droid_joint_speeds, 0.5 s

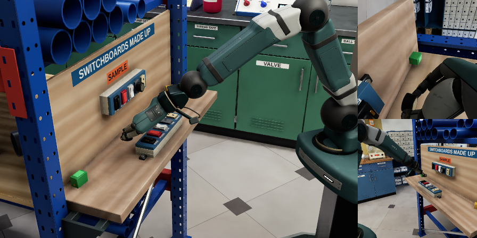R joints 10 18 107 -4 -62, 683 -128 937, 44 -61 -66, 82 58 0, 13, tips 16 27 124, 15 66 125, 7 44 64. Torso joints 470. Base. Camera 910 936 1551, -30 -83 -47, -94 34 -1

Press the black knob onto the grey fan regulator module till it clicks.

[0.30, -0.39, 0.52, -0.14, 0.00, 1.00, 0.000, 0.000, 0.000, 0.000, 0.000, 0.000, 0.000, 0.002, -0.001, 0.000, 0.000, 0.000, 0.000]
